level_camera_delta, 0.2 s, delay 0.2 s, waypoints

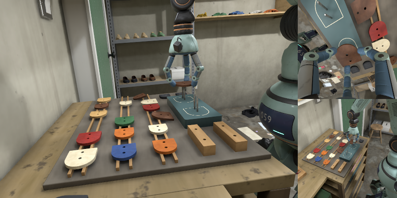R 110 129 627, 0 100 -1, -64 1 77, 58, tips 0 -38 146, 33 18 146, -31 18 146. Base. Camera 229, -2 28 96, 100 7 0

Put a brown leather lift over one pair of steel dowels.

R500510500500500500485t500516496i482488493m517489494 B500499500
